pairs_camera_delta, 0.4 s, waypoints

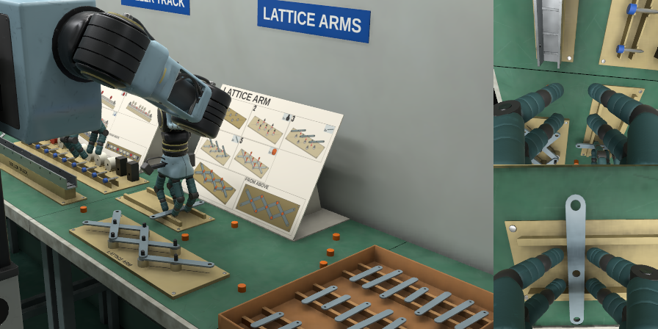R -168 100 1675, -1 95 32, -66 -25 71, 22, tips 18 -19 131, 19 19 131, -19 19 131, -19 -19 131. L -397 -34 1746, 10 97 23, 68 -23 69, 23, tips 19 20 131, 19 -20 131, -19 -20 132, -19 20 131. Base. Camera 662, 1 -95 -32

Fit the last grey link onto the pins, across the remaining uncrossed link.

R: position x=+0 y=+0 z=+0 rotation rx=+0.1 ry=+0.0 rz=-0.1 grip=-10 thumb thumb_x=+0 thumb_y=+5 thumb_z=+0 index index_x=+0 index_y=-5 index_z=+0 middle middle_x=+0 middle_y=-5 middle_z=+0 ring ring_x=+0 ring_y=+4 ring_z=+0 | L: position x=+0 y=+0 z=+0 grip=-1 thumb thumb_x=+0 thumb_y=+0 thumb_z=+0 index index_x=+0 index_y=-1 index_z=+0 middle middle_x=+0 middle_y=-1 middle_z=+0 ring ring_x=+0 ring_y=+1 ring_z=+0 | base forward=+0 left=+0 turn_left=+0.0
